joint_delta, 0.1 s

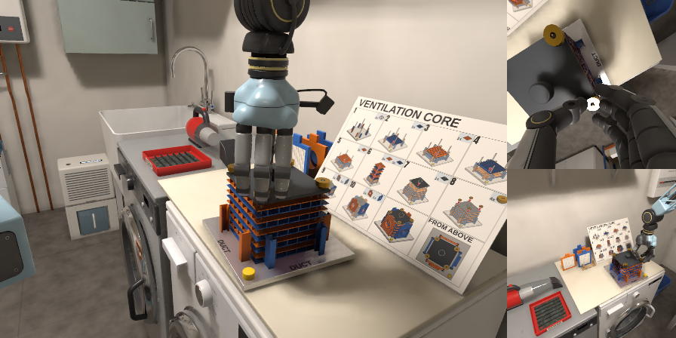R joints 38 15 15 128 -6 37 126, 498 -199 178, 1 0 -100, -81 -58 -1, 20, tips 0 -19 175, 30 13 176, 0 24 179, -30 13 176. Torso joints 530. Base. Camera 92 -519 402, 71 60 -36, 65 -76 3

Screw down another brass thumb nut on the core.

R455499449500521499699484t500508497i500499500m500487496r500500500 B500500500
